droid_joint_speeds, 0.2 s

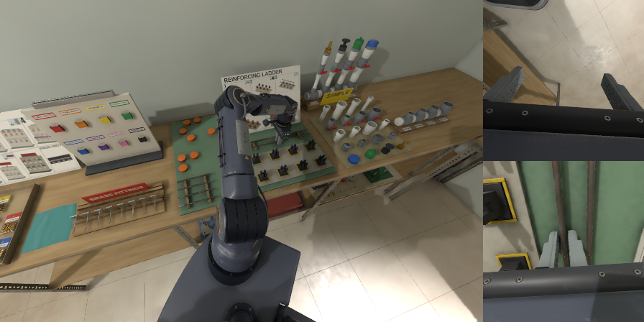R joints 56 57 -66 70 60 65 21, 86 -734 29, 0 0 -100, 66 -75 0, 13. L joints 14 -5 -4 113 -21 67 -11, 315 363 263, 0 0 -100, 0 100 0, 110. Torso joints 521. Base. Head -66 54. Camera 1 -68 745, 24 -53 -81, -91 -41 0

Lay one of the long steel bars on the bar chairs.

[0.00, 0.00, 0.00, 0.00, 0.00, 0.00, 0.00, 1.00, 0.00, 0.00, 0.00, 0.00, 0.00, 0.00, 0.00, 0.00, 0.000, 0.000, 0.000, 0.00, 0.00, 0.00]
